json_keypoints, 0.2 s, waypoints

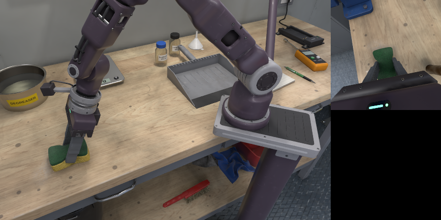R 532 229 26, 30 28 -91, 67 -74 0, 45. Camera 161 556 538, 23 -72 -65, -95 -31 1
{"arm": {"points": [495.1, 194.7, 135.5, 509.6, 252.8, 26.5, 553.7, 204.4, 26.2]}}

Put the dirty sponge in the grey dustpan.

{"arm": {"points": [504.2, 222.7, 133.4, 520.0, 279.8, 24.2, 562.9, 232.3, 24.4]}}
